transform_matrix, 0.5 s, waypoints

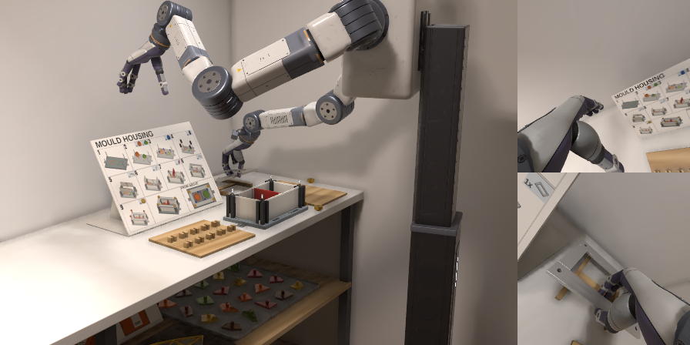R 641 -438 64, -6 -6 -100, 97 -26 -5, 22, tips 14 30 123, 23 66 125, 5 66 126, -10 43 56, -22 42 51. L 671 100 427, 0 0 -100, -100 5 0, 96, tips 15 12 123, 21 -106 124, 4 -106 125, -13 -107 122, -28 -104 102. Base. Camera -283 1721 666, 35 -90 -25, -93 -36 0
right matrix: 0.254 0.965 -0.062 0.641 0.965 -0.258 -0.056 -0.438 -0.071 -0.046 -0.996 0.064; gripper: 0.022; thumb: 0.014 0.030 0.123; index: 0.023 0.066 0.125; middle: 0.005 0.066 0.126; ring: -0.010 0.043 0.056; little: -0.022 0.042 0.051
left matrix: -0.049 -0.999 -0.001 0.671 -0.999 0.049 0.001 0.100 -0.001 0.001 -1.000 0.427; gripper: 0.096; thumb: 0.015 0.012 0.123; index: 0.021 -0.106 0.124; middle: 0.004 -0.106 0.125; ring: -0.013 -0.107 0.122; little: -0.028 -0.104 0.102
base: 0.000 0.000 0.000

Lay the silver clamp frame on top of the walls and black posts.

right matrix: 0.255 0.966 -0.052 0.639 0.964 -0.258 -0.061 -0.437 -0.072 -0.035 -0.997 0.092; gripper: 0.007; thumb: 0.018 0.062 0.110; index: 0.021 0.047 0.118; middle: 0.005 0.045 0.116; ring: -0.011 0.043 0.056; little: -0.021 0.041 0.051
left matrix: -0.049 -0.999 0.000 0.671 -0.999 0.049 0.001 0.100 -0.001 0.000 -1.000 0.427
